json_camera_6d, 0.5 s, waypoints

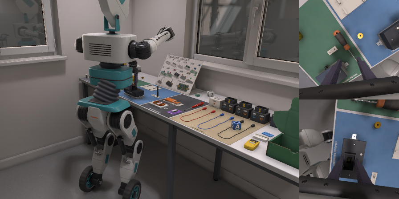R -130 -95 1936, -2 94 33, 77 -20 60, 39. L -250 -191 2133, -2 94 33, 22 32 -92, 57. Base. Camera 614, 2 -95 -32
{"right": {"position": [-0.130, -0.095, 1.936], "rotation": [-0.636, -0.263, 0.725, 0.771, -0.198, 0.605], "gripper": 0.039}, "left": {"position": [-0.250, -0.191, 2.133], "rotation": [0.976, -0.057, 0.210, 0.217, 0.323, -0.921], "gripper": 0.057}, "base": [0.000, 0.000, 0.000]}

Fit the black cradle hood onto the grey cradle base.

{"right": {"position": [-0.131, -0.088, 1.939], "rotation": [-0.637, -0.263, 0.724, 0.771, -0.199, 0.605], "gripper": 0.054}, "left": {"position": [-0.250, -0.191, 2.133], "rotation": [0.976, -0.057, 0.210, 0.217, 0.322, -0.921], "gripper": 0.057}, "base": [0.000, 0.000, 0.000]}
